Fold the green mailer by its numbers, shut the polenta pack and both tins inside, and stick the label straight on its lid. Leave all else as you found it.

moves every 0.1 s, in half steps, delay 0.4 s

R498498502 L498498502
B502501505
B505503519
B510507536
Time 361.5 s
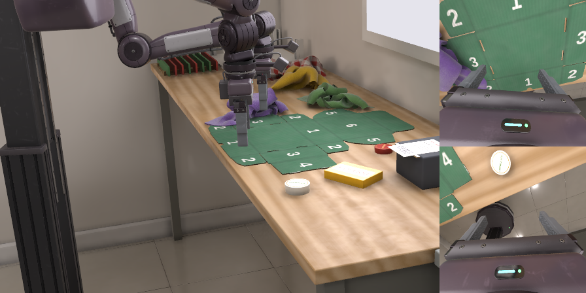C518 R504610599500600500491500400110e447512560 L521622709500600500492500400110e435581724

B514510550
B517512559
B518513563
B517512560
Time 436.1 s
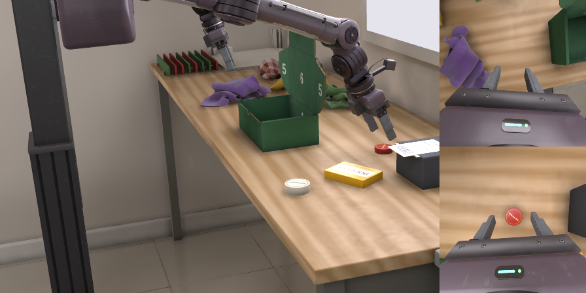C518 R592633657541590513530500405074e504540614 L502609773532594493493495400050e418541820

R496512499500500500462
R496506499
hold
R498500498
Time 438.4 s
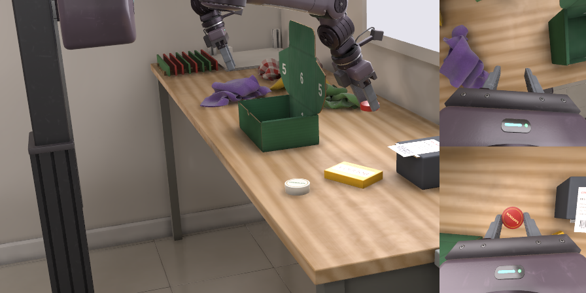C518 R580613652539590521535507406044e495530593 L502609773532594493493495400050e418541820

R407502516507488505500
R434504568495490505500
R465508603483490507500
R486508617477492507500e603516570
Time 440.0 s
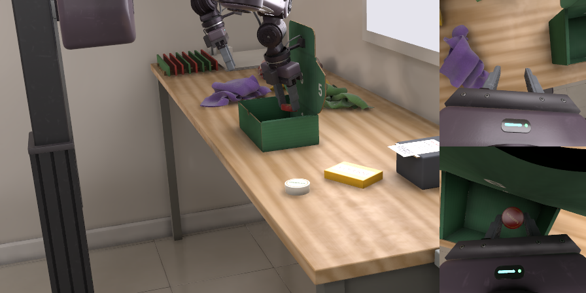C518 R538627699518598512556500417044e507536622 L502609774532594493493495400050e419541820

R500508498
hold
hold
R500504498
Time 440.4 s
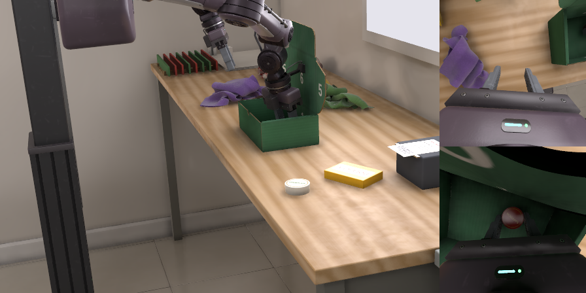C518 R538642700519597513556500417044e506542626 L502609773533594493493495400050e419541820

hold
hold
hold
hold
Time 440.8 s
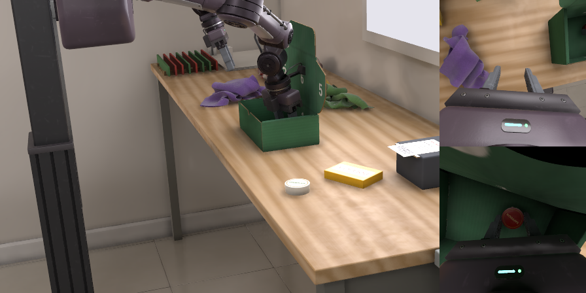C518 R538643700519597512556500417058e506543626 L502609773532594493493495400050e419541820

hold
hold
hold
hold
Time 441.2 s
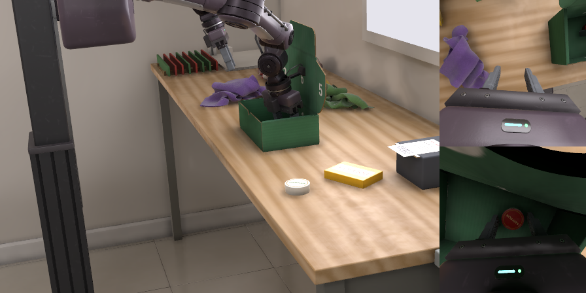C518 R538643700518598512556500417059e506543626 L502609773533594493493495400050e419541820

R497498496
hold
R499498496
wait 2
R498448498
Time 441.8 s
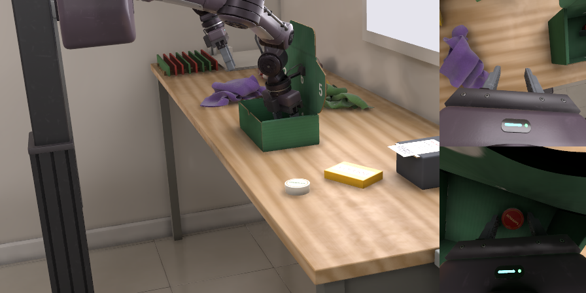C518 R538643700518598512556500417059e506543626 L502609773532594493493495400050e419541820

R497398496
R497380486504504499500
R496388470508508498507e496452450
R494418438518518497500e475464403
R494452405528528497500
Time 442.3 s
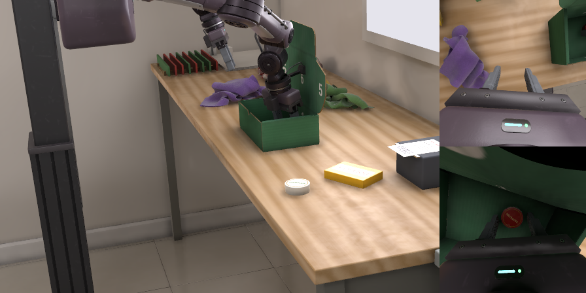C518 R538635700519597513556500417059e507538623 L502609773532594493493495400050e419541820

R493478387534532497500
R491494381534534496507
R491500381526536495500
R494498383516538499500
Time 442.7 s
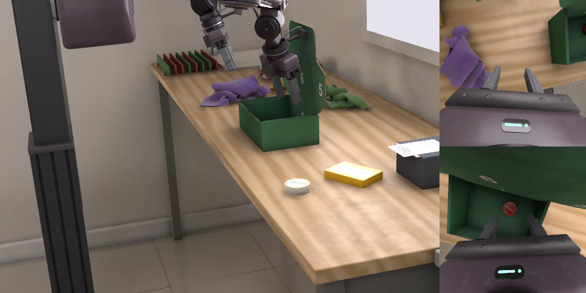C518 R537616693521596518550505413064e504531610 L502609774532594493493495400050e418541820

R494498383504540501500
R493502381493542503507
R493502379487542507500
R493500377483542509500
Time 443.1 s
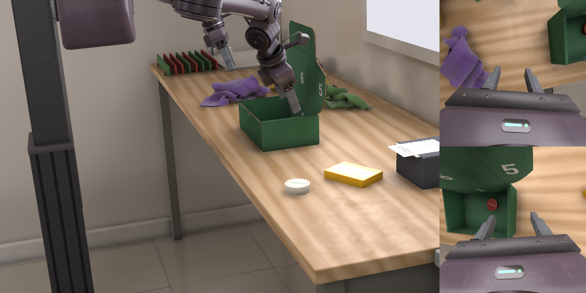C518 R535613664533589533523526406073e476530576 L502609773533594493493495400050e419541820

R491500378480544510500
R491502378480544510504
R491510380481544510500
R491526388481540508500
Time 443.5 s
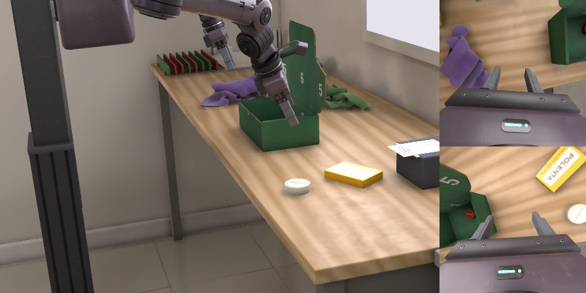C518 R534613641538591519496523403080e466527570 L502609773532594493493495400050e419541820

R491560422487528507500
R494588458493516503500
R497580484e531514512
R497554496
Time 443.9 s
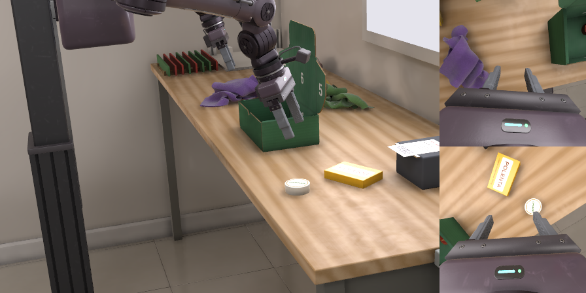C518 R532614614533594494462508408084e460525567 L502609773532594493493495400050e419541820

R498524502
hold
hold
hold
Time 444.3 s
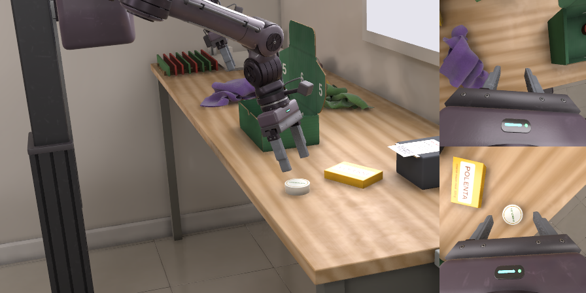C518 R531630602528595484449500414084e463528569 L502609773532594493493495400050e419541820

R500498500
hold
R500498502
R499498504
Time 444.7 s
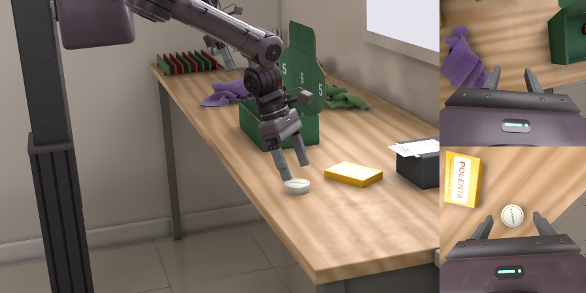C518 R531634602528595484449500414084e464528569 L502609773533594493493495400050e419541820

hold
hold
hold
R502516498
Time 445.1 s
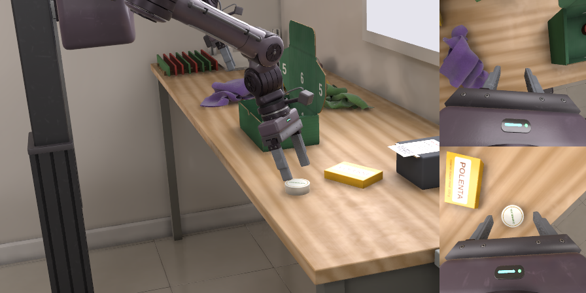C518 R532634602528595484449500414084e465528569 L502609773532594493493495400050e419541820

R503534495
R502538498498500500500
R498530500
R496520499
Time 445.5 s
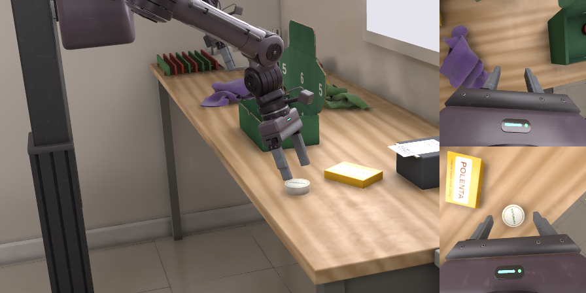C518 R532635602528595484449500414084e466529570 L502609773533594493493495400050e419541820

R496512501500500500462
R498506500
R498504500
hold
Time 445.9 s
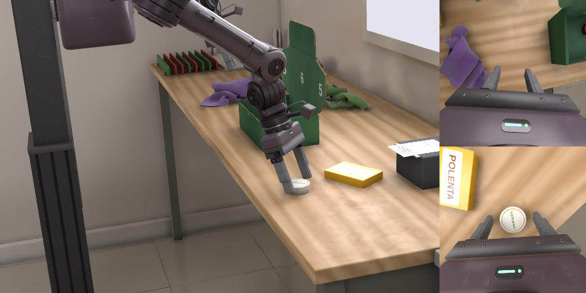C518 R532642602528594483449500414084e468531571 L502609773532594493493495400050e419541820

hold
hold
hold
hold
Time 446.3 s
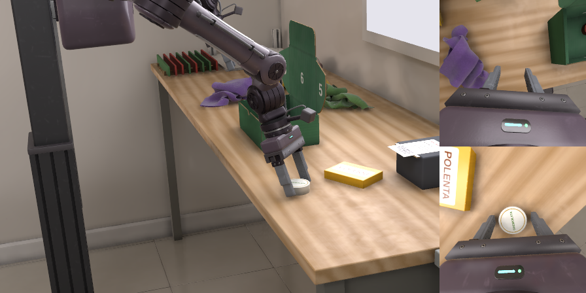C518 R532644602528595483449499414067e469532572 L502609773532594493493495400050e419541820

hold
hold
hold
R496498499
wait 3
R498466500
R498430500
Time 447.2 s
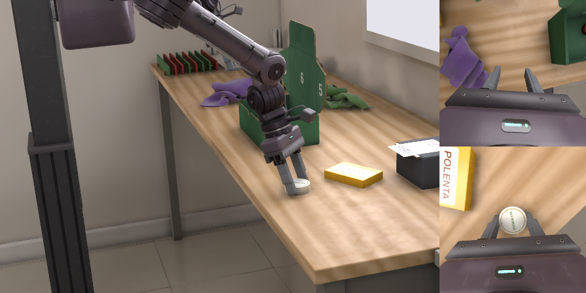C518 R532644602528595483449499414054e469532571 L502609773532594493493495400050e419541820

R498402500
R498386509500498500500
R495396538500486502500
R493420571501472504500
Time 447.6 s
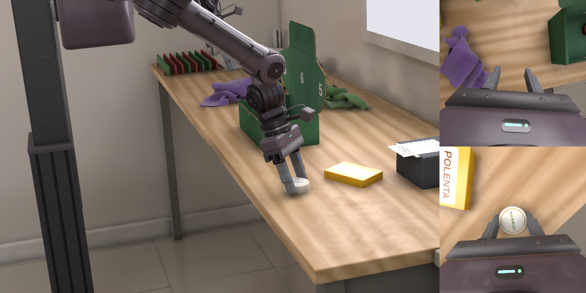C518 R532641602528594483449500414054e468531571 L502609773532594493493495400050e419541820

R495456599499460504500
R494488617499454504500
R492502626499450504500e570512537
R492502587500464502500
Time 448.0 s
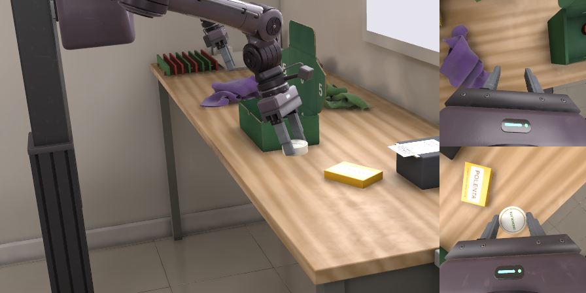C518 R531617607529595486456500410055e463525568 L502609773533594493493495400050e419541820

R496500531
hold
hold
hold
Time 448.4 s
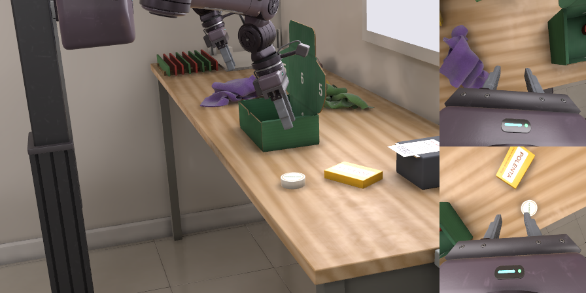C518 R531614630529596494485498401046e473528573 L502609773532594493493495400050e419541820

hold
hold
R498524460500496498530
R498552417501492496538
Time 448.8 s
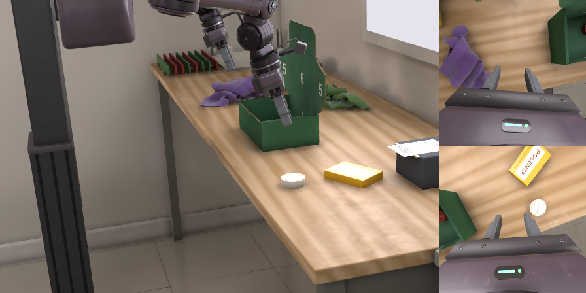C518 R530614633529596496491499400046e475528574 L502609773533594493493495400050e419540820

R497564399503490495500
R496566407503490495500
R499558443
R500546480
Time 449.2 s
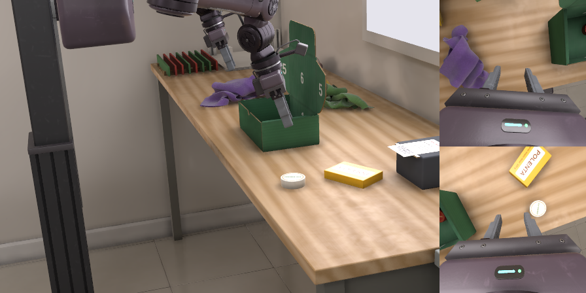C518 R531618628530595496493498400046e467527570 L502609774532594493493495400050e419541820

R500524498
R498506500
hold
hold
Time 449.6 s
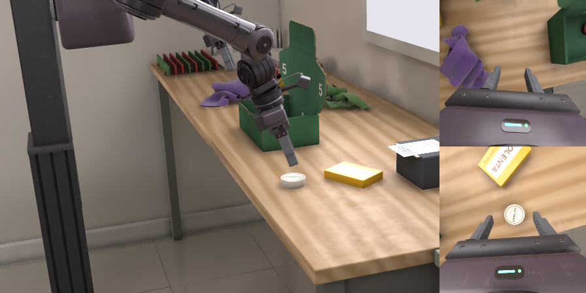C518 R530631612532595500498500400084e461527568 L502609773533594493493495400050e419541820

hold
hold
R500516500
R500534500
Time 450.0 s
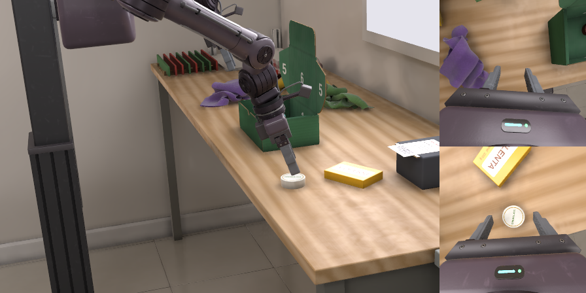C518 R530633612532595500498500400084e461527568 L502609773532594493493495400050e419541820

R498538500
R496530501
R496520501
R498512500500500498462
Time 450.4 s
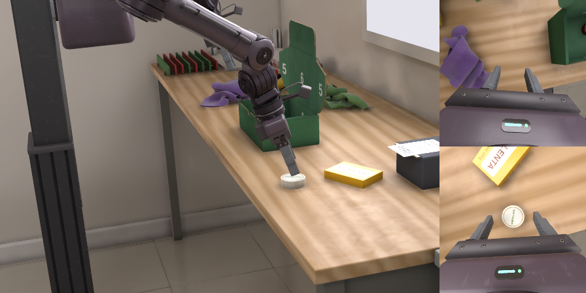C518 R531636612532595500498500400084e463529568 L502609773532594493493495400050e419541820

R498506500
R498504500
hold
hold
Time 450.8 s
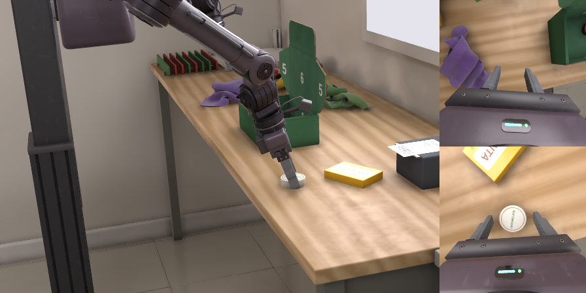C518 R531642612532595500498500400084e465530569 L502609773532594493493495400050e419541820

hold
hold
hold
hold
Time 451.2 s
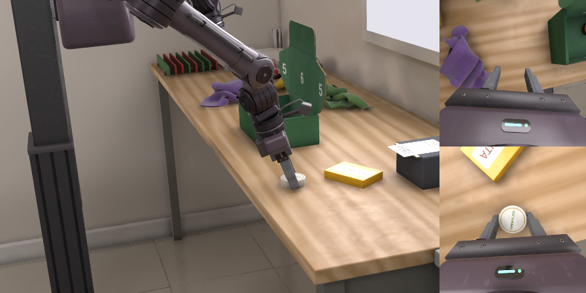C518 R531643612533594499498500400054e465531570 L502609773532594493493495400050e419541820

R498466500
R498430500
R498398500
R498384509500498502500
R496396542498488502500
R495424578496478503500
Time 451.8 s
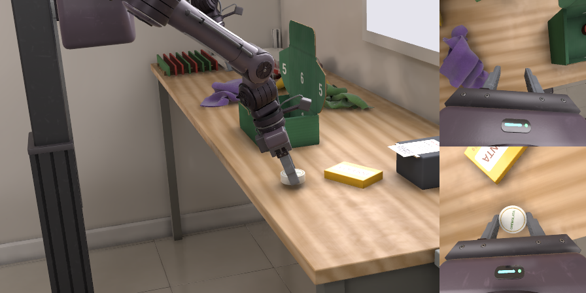C518 R531639612533594499498500400054e464530569 L502609773532594493493495400050e419541820

R495462609497472505500
R494490625499468506500e588518542
R492502630499466504500e594514553
R490502628499466504500
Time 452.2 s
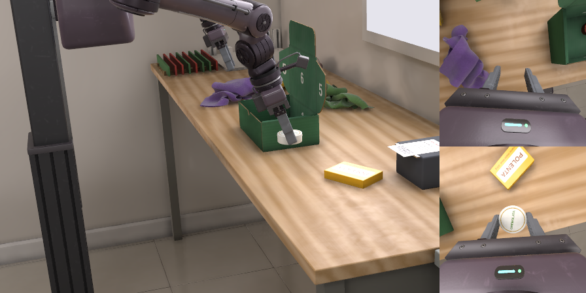C518 R530616618532595501505500400054e458525566 L502609773533594493493495400050e419541820

R488504627499466504500
R488504627499466504500
R490504626499466504500
R490506626499466504500e570516599
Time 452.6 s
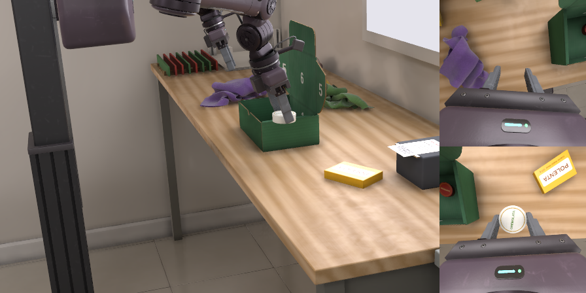C518 R529614645527596507529499404054e475528575 L502609773532594493493495400050e419541820

R491522620499468504500e560514600
R491546603501472504500
R492582563500482502500
R494604522500492500500
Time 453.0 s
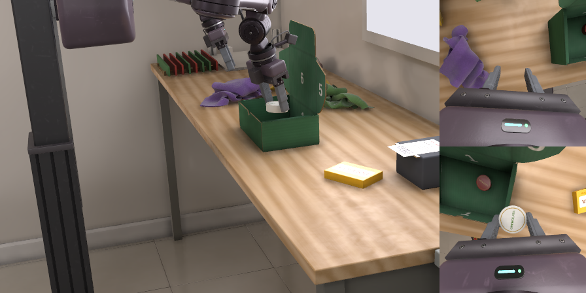C518 R528615673521597512553499415054e493533592 L502609773532594493493495400050e419540820

R498590500
R499562494
R499536494e499510506
R497520496500500500515
